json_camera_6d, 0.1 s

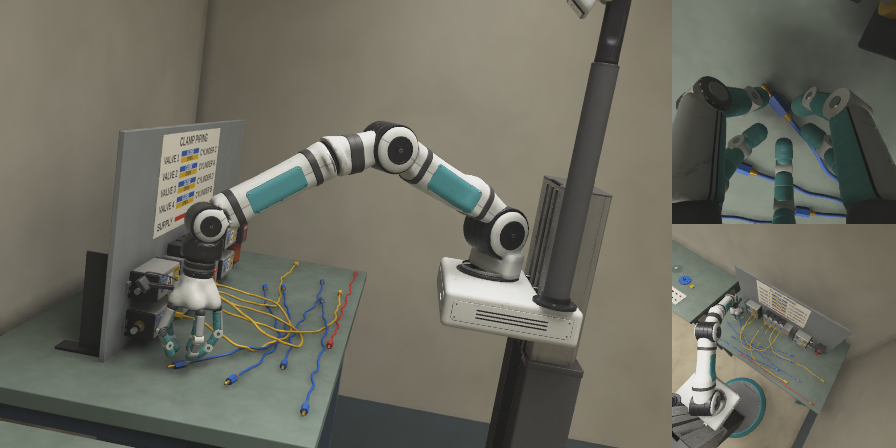R -290 241 1351, -18 97 15, 68 1 73, 40, tips 0 -35 146, 24 -8 147, 15 20 147, -15 20 146, -23 -8 146. Base. Camera 565, 15 -97 -19
{"arm": {"position": [-0.290, 0.241, 1.351], "rotation": [-0.710, -0.231, 0.666, 0.682, 0.015, 0.732], "gripper": 0.040, "thumb": [0.000, -0.035, 0.146], "index": [0.024, -0.008, 0.147], "middle": [0.015, 0.020, 0.147], "ring": [-0.015, 0.020, 0.146], "little": [-0.023, -0.008, 0.146]}, "base": [0.000, 0.000, 0.000]}

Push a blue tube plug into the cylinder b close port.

{"arm": {"position": [-0.291, 0.254, 1.354], "rotation": [-0.706, -0.237, 0.667, 0.683, 0.017, 0.730], "gripper": 0.040, "thumb": [0.000, -0.034, 0.146], "index": [0.023, -0.008, 0.147], "middle": [0.015, 0.020, 0.147], "ring": [-0.015, 0.020, 0.146], "little": [-0.023, -0.008, 0.147]}, "base": [0.000, 0.000, 0.000]}
